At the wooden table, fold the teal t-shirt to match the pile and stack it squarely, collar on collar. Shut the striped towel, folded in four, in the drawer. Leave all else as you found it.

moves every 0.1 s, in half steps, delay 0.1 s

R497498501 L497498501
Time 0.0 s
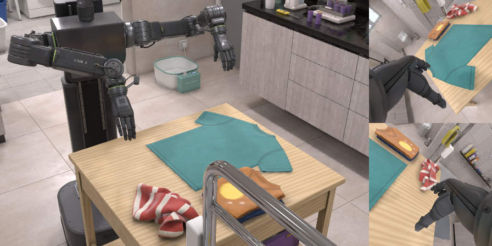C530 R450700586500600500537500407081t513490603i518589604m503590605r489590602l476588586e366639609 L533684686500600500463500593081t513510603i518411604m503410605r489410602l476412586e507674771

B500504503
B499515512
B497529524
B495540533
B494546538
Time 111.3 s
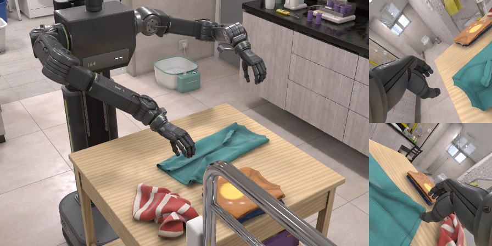C530 R497715573530593480579464450046t513510604i518569606m503569605r489570602l477572592e400644588 L561688655514597478447526581040t512487604i518434605m503434605r490434602l477432592e521673752

R494512515509510514500e512502507
R494516520513512518500t500498500i500502500m500502500r500502500l500502500e520508508
R494522524516514522500t500498500i500502500m500502500r500502500e526510511
R493524526519516524500t500498500i500503500m500502500r500502500l500502500e527512512
R492524528519518524500t500497500i500503500m500503500r500503500e526520511
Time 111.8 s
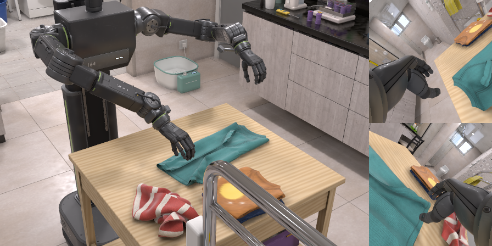C530 R496718576519597486578476442051t512507604i518571606m503571605r489572602l477574592e403644589 L561688655514597478447526581040t512487604i518434605m503434605r490434602l477432592e521673752

R492524528521518525500l500502500e526528511
R492526528521516525500t500497500i500502500m500503500r500503500l500502499e519534510
R492524523520514522500i500502500e518538509
R493520521518512518500t500498500e513530509
R495514518513510514500l500503499
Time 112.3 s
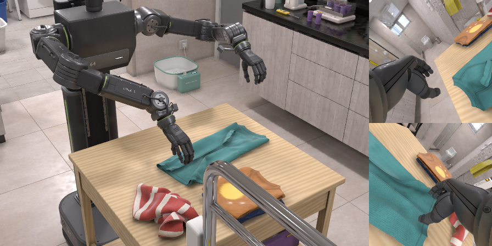C530 R495724581502600498572497431058t512504604i518575606m503575605r489575602l477574592e407649591 L561688655514597478447526581040t512487604i518434605m503434605r490434602l477432592e521673752

R495508513
R496504507504504505500
hold
hold
hold
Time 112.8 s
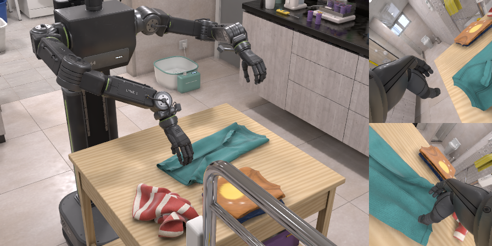C530 R494725583497600503570505428059t512503604i518575606m503575605r489576602l477576591e408652592 L561688655514597478447526581040t512487604i518434605m503434605r490434602l477432592e520672752

hold
hold
hold
R495500497
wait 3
R497498501
hold
hold
R497504501
R497512501
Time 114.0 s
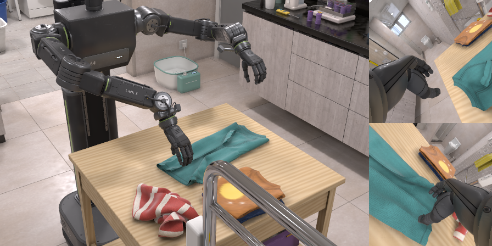C530 R494726583497600503570505428059t512503604i518575606m503575605r489576602l477576591e408652592 L561688655514597478447526581040t512487604i518434605m503434605r490434602l477432592e520672752

R496522500
R496528500498500499500
R496532500
R496534500
R496530500
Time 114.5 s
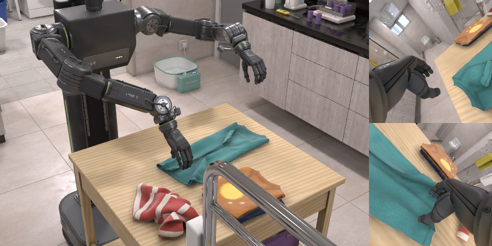C530 R494730582497600503570504428059t512503604i518575606m503575605r489576602l477577591e409655592 L561688655514597478447526581040t512487604i518434605m503434605r490434602l477432592e520672752

R495524502
R489516503499502497500
R483506507499504497500
R475502509498506499500
R468500513500508500500e487490491
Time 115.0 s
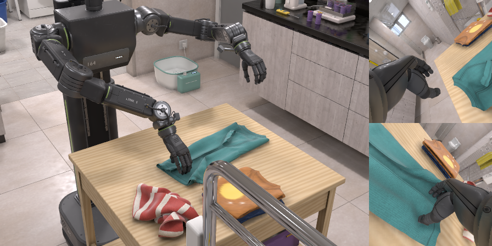C530 R493734583498600502569503428060t512503604i518575606m503575605r489576602l477577591e408658592 L561688655514597478447526581040t512487604i518434605m503434605r490434602l477432592e520672752

R463500514500510500500
R458500516500510500500
R454500519500512500500m501501500
R450500519502512501500
R445500519502514501500
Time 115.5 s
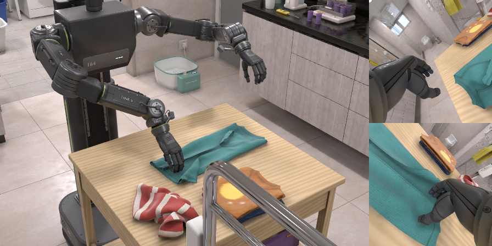C530 R486735586498600502564503423060t513503604i518575606m503576605r489576602l477577591e404656590 L561688655514597478447526581040t512487604i518434605m503434605r490434602l477432592e521672752

R441500518502514501500
R438498519500516500500m500499500
R433500519500518500500e469490486
R431500520500518500500m499499500e465492486
R432500518500518500500
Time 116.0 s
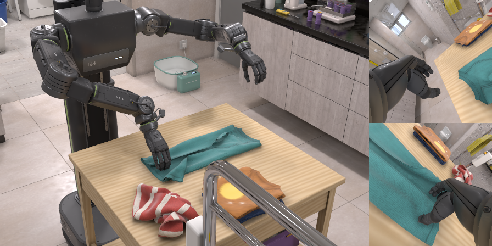C530 R475734589499600503556503417060t513503604i518575606m504576605r489576602l477577591e397655587 L561688655514597478447526581040t512487604i518434605m503434605r490434602l477432592e521673752

R431500516502516501500
R433500512501514503500
R434500506501512503500
R436500501
R439500495500508500500
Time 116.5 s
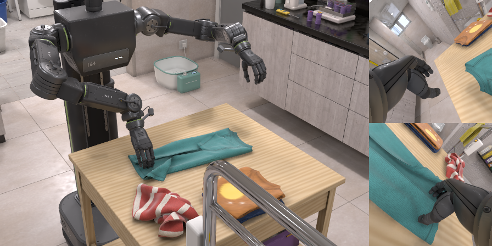C530 R461734592499600503547503412060t513503604i518575606m503576605r489576602l477577591e389654584 L561688655514597478447526581040t512487604i518434605m503434605r490434602l477432592e521673752

R443500493m500499500e455494490
R446500492500504500500e459492492
R449500489500504500500e463492494
R454500489
R459498488
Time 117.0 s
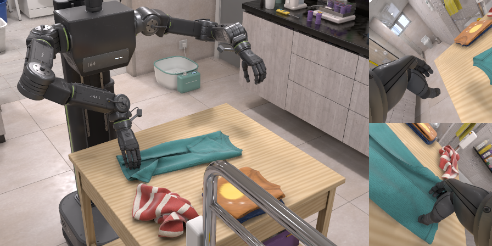C530 R450735590499600503543503410060t513503604i518575606m503575605r489576602l477577591e380653582 L561688655514597478447526581040t512487604i518434605m503434605r490434602l477432592e521673752

R465498489
R472500490
R480500494
Rm500501500
hold
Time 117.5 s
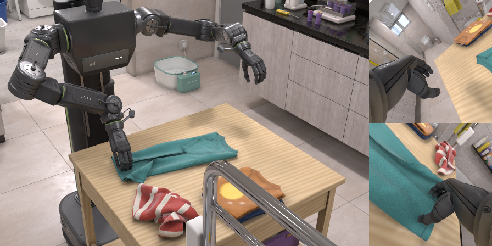C530 R444734588499600503543503410060t513503604i518575606m503575605r489576602l477577591e374653581 L561688655514597478447526581040t512487604i518434605m503434605r490434602l477432592e521673752

hold
hold
R493500496
R486500493
R480500487500498500500
R474500484
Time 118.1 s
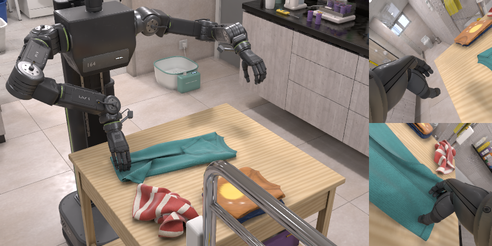C530 R443735587499600503543503410060t513503604i518575606m503576605r489576602l477577591e373653581 L561688655514597478447526581040t512487604i518434605m503434605r490434602l477432592e521673752

R470500480500498500500
R466500478500498500500e464490499
R464500474500496500500e462486500
R462500473i499500500e461490502
R464498474500496500500e452504504
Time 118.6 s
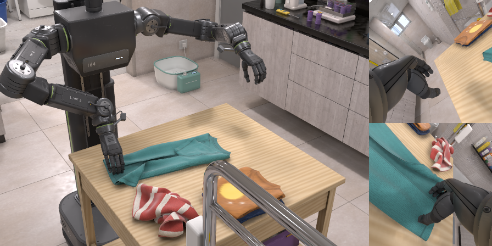C530 R437735583499600503545503411060t513503604i518575606m503576605r489576602l477577591e366651581 L561688655514597478447526581040t512487604i518434605m503434605r490434602l477432592e521673752

R463500476e447514506
R465500477500498500500
R468500479500498500500
R473500483
R478500486500498500500
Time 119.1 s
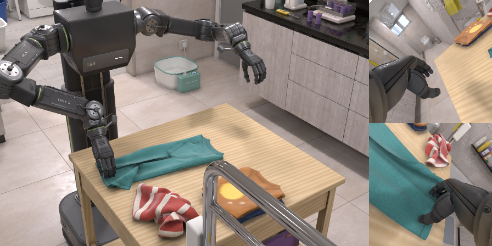C530 R431735578498600503546503411060t513503604i517576606m503576605r489576602l477577591e357652582 L561688655514597478447526581040t512487604i518434605m503434605r490434602l477432592e521673752

hold
R491500495
hold
Rm500499500
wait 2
R497492501
R497486501500498500500
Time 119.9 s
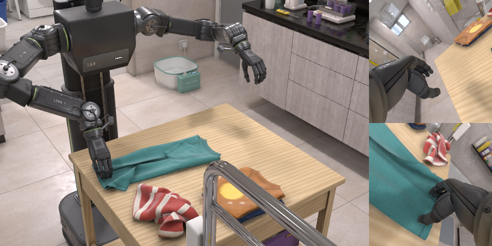C530 R429735577498600503547503412060t513503604i517575606m503576605r489576602l477577591e353652583 L561688655514597478447526581040t512487604i518434605m503434605r490434602l477432592e521673752

R498480499500496500500
R498476499500494500500
R498472499500494500500m500501500
R500470500500492500500
R501470498500492500500
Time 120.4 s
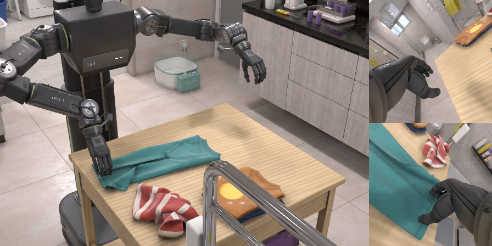C530 R429731577498600503549503413060t513503604i517575606m503575605r489576602l477577591e352650583 L561688655514597478447526581040t512487604i518434605m503434605r490434602l477432592e521673752

R501472498500490500500
R502474496500486500500
R503478495500482500500t500501500i501499500m500499500e492480503
R504482493500478500500t500505500i500499500
R506482489499474497500t500502500i500499500m500498500r500499500l500499500
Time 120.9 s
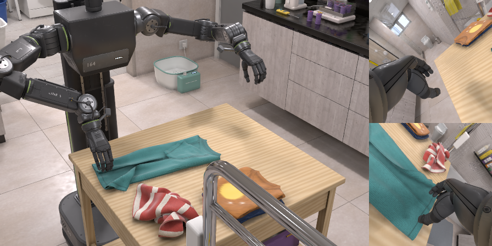C530 R429726576498600503556504417060t513503604i517575606m503576605r489576602l477577591e350647584 L561688655514597478447526581040t512487604i518434605m503434605r490434602l477432592e521673752

R509484487499470497500t500504500i500499500r500498500
R511484483499464497500t500508500i500495500m500497500r500497500l500498500e486490504
R515484481498460499500t500501500i500501500m500499500e489498503
R516486479498456499500t500505500i500497500m500498500r500497500l499500499e489504503
R519488476499454497500t500498500m500498500r500498500l499502499
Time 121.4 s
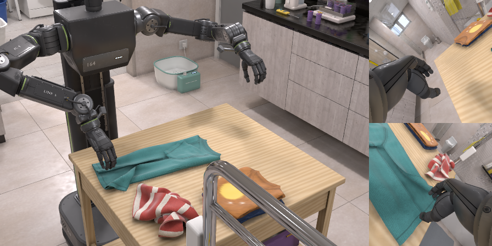C530 R431723573498600502573503431050t513510604i517572606m503573605r489573602l478571593e347644584 L561688655514597478447526581040t512487604i518434605m503434605r490434602l477432592e521672752

R518490474499452497500t500503500i500499500m500499500r500497500l499500499e500496500
R518490474497452496500t500509499i500496500m500497500l499501499e503496499
R518492474497452496500t500501500m500496500r500497500l499501499e508498497
R517492475498454495500t500503500m500498500l499501498e511498497
R517494477500458496500t500497500i500498500m500497500r500498500l500500499e514502496
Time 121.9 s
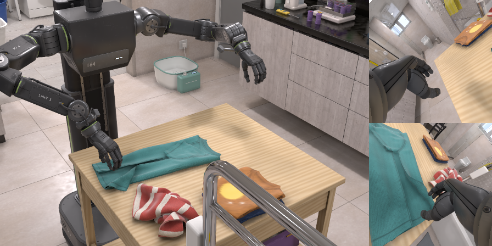C530 R435721568498600501591502458041t513515604i517568606m503570605r489569602l477568593e347644584 L561688655514597478447526581040t512487604i518434605m503434605r490434602l477432592e521673752

R514496478499460497500t500498500
R513498480497462496500t500499500i500498500m500497500r500498500l500502499
R512500481497462496500l500500499
R511500483500464496500m500498500r500498500
R511500483500466496500i500499500l500498500
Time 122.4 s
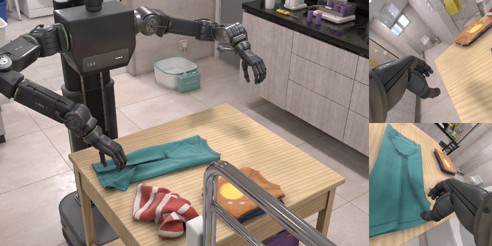C530 R438721564500600500598500482041t513513604i517566606m504566605r489567602l477569592e350646583 L561688655514597478447526581040t512487604i518434605m503434605r490434602l477432592e521673752

R510500485499466497500l500498500
R509500487499468497500t500505500i500497500m500499500r500499500
R509500487499470497500t500502500i500498500r500499500
R508500489499474497500t500505500i500497500m500498500l500499500
R507502488501476498500t499500500i500499500m500499500r500499500
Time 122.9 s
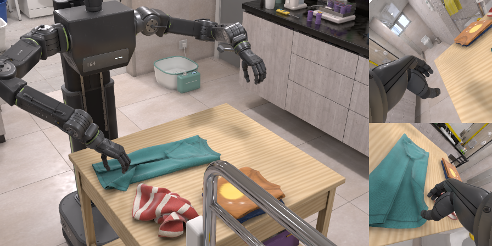C530 R441721560502600500600498508036t513516604i517563606m504564605r489565603l477566592e353652583 L561688655514597478447526581040t512487604i518434605m503434605r490434602l477432592e521673752

R506502489501478498500t500499500
R506502489501478498500t500499500r500499500l500499500
R504502493501480498500
R504500493499482497500m500499500
R503500495499486497500
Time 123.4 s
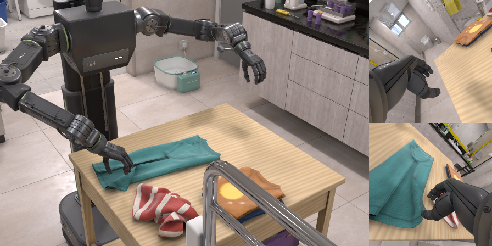C530 R443721558503600501597497523034t512516604i517562606m504563605r489564603l477565592e357656582 L561688655514597478447526581040t512487604i518434605m503434605r490434602l477432592e521673752

R503502495498488499500
hold
hold
hold
hold
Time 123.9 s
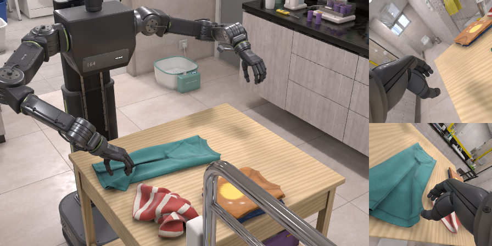C530 R444722557503600501595496531034t512516604i517562606m504562605r489564603l477565592e359657582 L561688655514597478447526581040t512487604i518434605m503434605r490434602l477432592e521673752

R500508496500502500500r500499500l500499500
R501518489500504500500i500499500r500498500
R504532484500506500500t500501500e523514499
R504542484
R502548488500504500500
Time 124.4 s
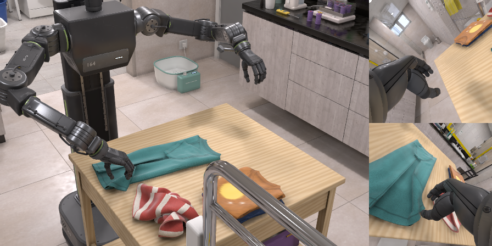C530 R444724555503600501595497529033t512516604i517562606m504562605r489562603l477564592e361659582 L561688655514597478447526581040t512487604i518434605m503434605r490434602l477432592e521673752

R501552494
R499546497
R497540501
R497526501
hold
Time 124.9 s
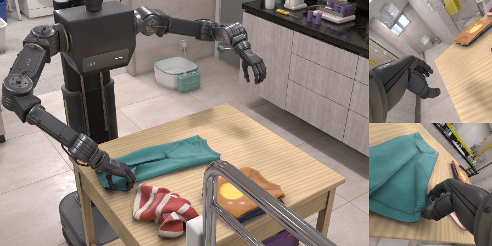C530 R445734554503600501596497528033t513517604i517561606m504562605r489562603l477564592e364664583 L561688655514597478447526581040t512487604i518434605m503434605r490434602l477432592e521673752

hold
hold
hold
R499504502t500502500i500498500m500499500r500496500l500496500
R501504503t501509499i500494499m500498500r500494500l500493500
R504504502t501516497i500491498m500496499
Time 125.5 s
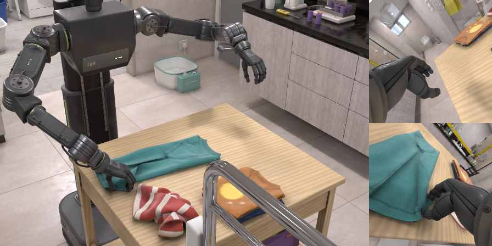C530 R445735554503600501596497528032t513517604i517561606m504562605r489561603l477563592e365665583 L561688655514597478447526581040t512487604i518434605m503434605r490434602l477432592e521672752

R504504502t501518496i500490498m500495499r500496500l500496500
R504502502t501514496i500492498m500495499r500497500l500497500
R503502504i500494499m500495500r500496500l500496500
R503500504t501505499i500495499m500496500r500496500l500496500
R503500504m500496500r500496500l500496500
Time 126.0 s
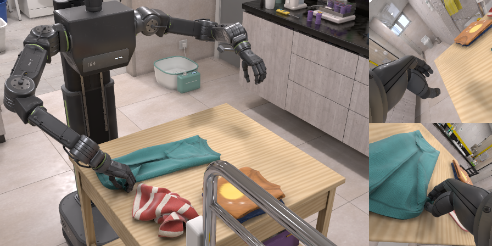C530 R446735554503600501596497528005t514535600i517550603m504555604r489554603l477555592e366665583 L561688655514597478447526581040t512487604i518434605m503434605r490434602l477432592e521673752

Rt500505499i500495499l500497500
Rm500497500r500497500l500497500
hold
Rt500504499r500498500l500498500
Rt500502500i500496500r500498500
Rt500500501i500498500m500499500l500499500
Rt499499501l500498500
Rt499498501i500499500r500498499
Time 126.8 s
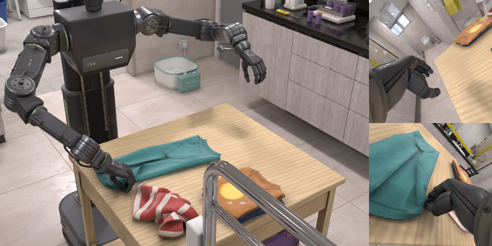C530 R446735554503600501596497528004t513533603i518548604m504551604r489547603l477548592e366665583 L561688655514597478447526581040t512487604i518434605m503434605r490434602l477432592e521673752

Rt499498501
Rt499497501i500500501m500500501
Rr500499500l500499500
hold
Rm500499500r500499500l500499500
Rl500499500
hold
hold
Rt500498501
Rt500503499i500498499m500499499
Rt501509497i500495498m500497499
R497502501t502515494i499492496m500495498r500499500
Ri499492497
hold
hold
Rl500499500
R499500502
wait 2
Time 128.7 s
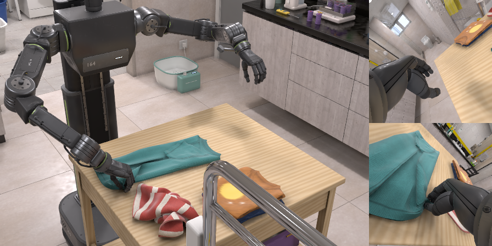C530 R446735554503600501596497528001t513534603i517547605m503548604r489543602l476545592e366665583 L561688655514597478447526581040t512487604i518434605m503434605r490434602l477432592e521673752

R494490499497500496500
R491480495493500492500
R488468493490500485500
R483462493487500482500
R480460494484500478500e445486505
R475460496483500477500
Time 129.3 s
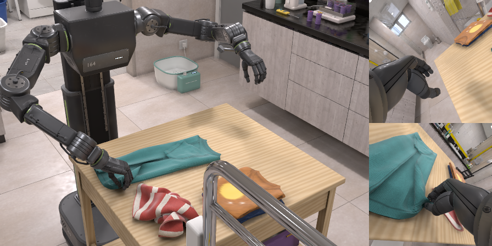C530 R445731553509600496596492528001t513534603i517547605m503548604r489543602l476545592e361664583 L561688655514597478447526581040t512487604i518434605m503434605r490434602l477432592e521673752

R470462500482500475500
R467466507481500472500t501513495
R464474513478500468500
R466482518477500467500
R466490523475500466500i500490496
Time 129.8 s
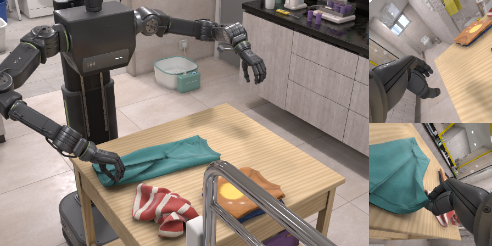C530 R441724553527595483593479530001t513534603i517548605m503548604r489543602l476545592e347663586 L561688655514597478447526581040t512487604i518434605m503434605r490434602l477432592e521673752

R468498526475500466500
R469504529476500465500r500499500
R471508530475500466500m500496499
R473510531477500467500
R475510530477500470500
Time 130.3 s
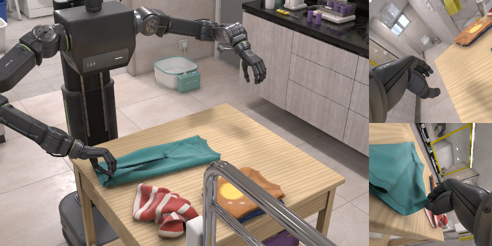C530 R435723557548582468586463535001t513535603i517548605m503548605r489543602l476545592e333670593 L561688655514597478447526581040t512487604i518434605m503434605r490434602l477432592e521673752

R477514526477500470500t501513495l500499500
R478518525479500471500e473586569
R480522521480500474500i500489496e482590572
R479524518483500476500e490588574
R482524518484502478500e498580569
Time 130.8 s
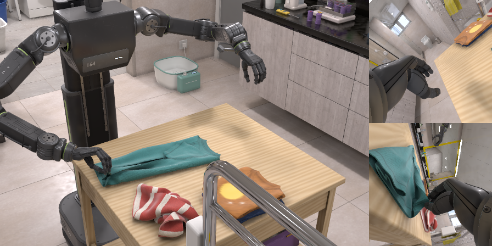C530 R432725562563565458578453542001t513535603i518549606m503548605r489542602l476544592e326685605 L561688655514597478447526581040t512487604i518434605m503434605r490434602l477432592e521672752

R483524516487502482500e503570563
R486522513488502485500i498488496m500495498
R489520512490502488500
Rr500499500
Rt501514494l501499500
